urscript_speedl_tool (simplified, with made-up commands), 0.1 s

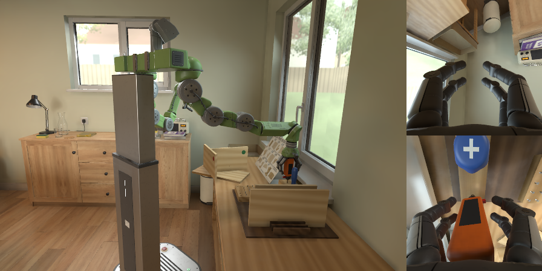R 505 476 1302, 0 100 6, -100 0 -5, 64, tips 19 -40 146, 18 40 146, -18 41 146, -18 -41 146. L -68 179 1927, 42 64 64, -83 0 55, 30, tips 18 23 146, 18 -23 147, -18 -23 147, -18 23 147. Base. Camera 1362, 0 20 98, 100 -1 0

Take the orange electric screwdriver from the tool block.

right: speedl(in_tool([-0.008, -0.018, 0.002, 0.02, 0.15, -0.27]), a=5)
right: rq_move(126)
right: set_thumb([0.000, 0.000, 0.000])
right: set_index([0.000, 0.000, 0.000])
right: set_middle([0.000, 0.000, 0.000])
right: set_ring([0.000, 0.000, 0.000])
left: speedl(in_tool([0.000, 0.000, 0.000, 0.00, 0.00, 0.00]), a=5)
left: rq_move(194)
left: set_thumb([0.000, 0.000, 0.000])
left: set_index([0.000, 0.000, 0.000])
left: set_middle([0.000, 0.000, 0.000])
left: set_ring([0.000, 0.000, 0.000])
set_base([0.000, 0.000, 0.00])
